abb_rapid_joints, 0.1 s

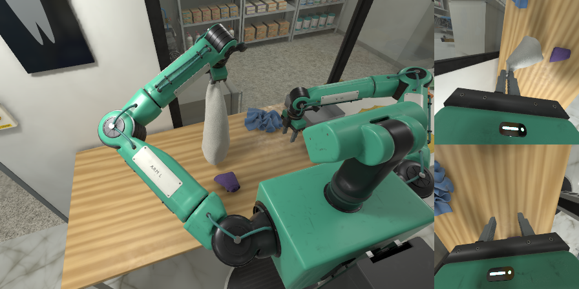R joints 108 46 -111 118 -82 77 -26, 501 -191 229, 0 0 -100, -100 -10 0, 49. L joints 111 33 -75 99 84 -101 -25, 616 130 525, 49 0 -87, -87 0 -49, 5. Torso joints 674. Base. Camera -103 331 990, 64 -19 -74, -31 -95 -2
T_ROB_R: MoveAbsJ [108.2,45.5,-111.1,118.1,-82.4,77.2,-26.1], vmax, fine, tool0;
T_ROB_R: g_MoveTo 49.3;
T_ROB_L: MoveAbsJ [110.7,32.8,-74.7,99.0,84.4,-101.3,-25.2], vmax, fine, tool0;
T_ROB_L: g_MoveTo 5.4;
Set_torso [674.1];
Set_base [0.0,0.0,0.0];

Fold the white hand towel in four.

T_ROB_R: MoveAbsJ [107.9,46.0,-110.7,118.0,-82.1,76.6,-26.7], vmax, fine, tool0;
T_ROB_L: MoveAbsJ [110.8,32.8,-74.7,98.8,84.4,-101.3,-26.5], vmax, fine, tool0;
T_ROB_L: g_MoveTo 6.8;
Set_base [0.1,0.1,0.0];
